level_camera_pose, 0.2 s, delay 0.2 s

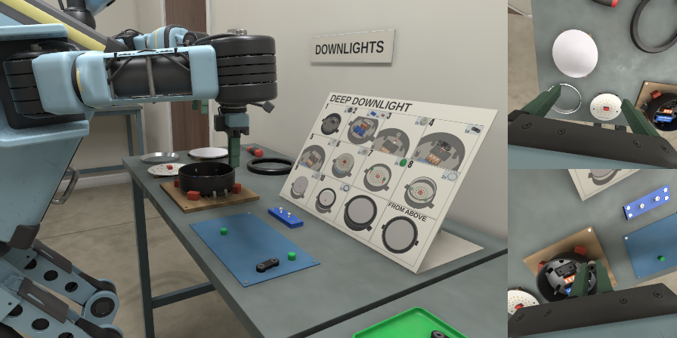R -47 230 870, 0 100 0, 29 0 -96, 15. L -182 146 1240, 0 100 0, 40 0 -92, 110. Base. Camera 335, 0 28 96, 100 -1 0
R488558467500600500529500404015 L455537560500600500540500408110 B500500500

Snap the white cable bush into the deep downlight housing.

R482563487500600501547501412000
